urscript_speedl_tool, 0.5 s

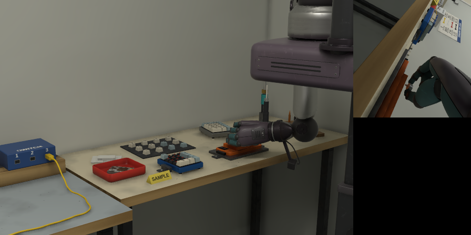R 177 443 1540, -45 25 86, -89 0 -46, 4, tips 16 33 124, 16 60 125, 6 44 67, -10 42 59, -22 41 53. Base. Camera 1311, 0 24 97, 100 0 0

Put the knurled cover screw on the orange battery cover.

speedl(in_tool([0.006, -0.002, -0.004, 0.00, -0.20, 0.01]), a=5)
rq_move(255)
set_thumb([0.000, 0.000, 0.000])
set_index([0.000, 0.000, 0.000])
set_middle([0.000, 0.000, 0.000])
set_ring([0.000, 0.000, 0.000])
set_little([0.000, 0.000, 0.000])
set_base([0.000, 0.000, 0.000])
